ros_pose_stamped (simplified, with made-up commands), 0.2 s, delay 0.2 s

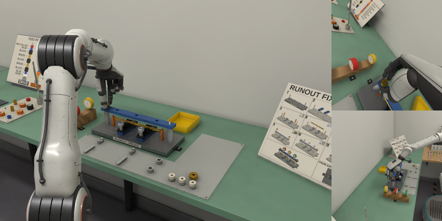R 661 359 105, 0 0 -100, 87 49 0, 36, tips 21 38 177, 34 95 178, 9 95 177, -14 57 94, -30 56 84. Base. Camera -307 -487 651, 79 45 -42, 49 -87 0
pose: {position: {x: 0.6610, y: 0.3586, z: 0.1047}, orientation: {x: -0.506, y: -0.863, z: 0.002, w: 0.001}}
gripper: {position: 0.0360}
thumb: {thumb_x: 0.0207, thumb_y: 0.0377, thumb_z: 0.1766}
index: {index_x: 0.0339, index_y: 0.0947, index_z: 0.1778}
middle: {middle_x: 0.0089, middle_y: 0.0953, middle_z: 0.1774}
ring: {ring_x: -0.0139, ring_y: 0.0571, ring_z: 0.0941}
little: {little_x: -0.0301, little_y: 0.0556, little_z: 0.0844}
base: {forward: 0.0000, left: 0.0000, turn_left: 0.000}

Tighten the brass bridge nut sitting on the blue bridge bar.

pose: {position: {x: 0.6611, y: 0.3583, z: 0.1042}, orientation: {x: -0.503, y: -0.864, z: 0.000, w: 0.003}}
gripper: {position: 0.0298}
thumb: {thumb_x: 0.0217, thumb_y: 0.0427, thumb_z: 0.1766}
index: {index_x: 0.0339, index_y: 0.0907, index_z: 0.1778}
middle: {middle_x: 0.0089, middle_y: 0.0913, middle_z: 0.1774}
little: {little_x: -0.0303, little_y: 0.0561, little_z: 0.0839}
base: {forward: 0.0001, left: 0.0000, turn_left: 0.000}
